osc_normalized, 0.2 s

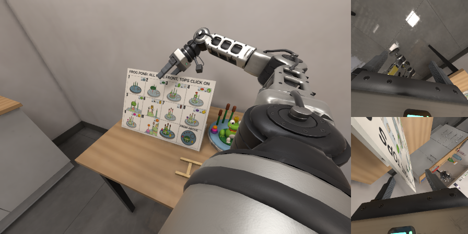R 451 -467 252, 52 54 -67, -23 84 50, 80. L 380 311 187, 0 0 -100, 70 -71 0, 110. Base. Head -53 39. Camera 91 -68 464, 46 -62 -63, -80 -60 0

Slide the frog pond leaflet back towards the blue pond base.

[0.000, -0.001, 0.085, 0.000, 0.000, 0.000, -0.46, 0.000, 0.000, 0.000, 0.000, 0.000, 0.000, -1.00, 0.000, 0.000, 0.000, 0.000, 0.000]
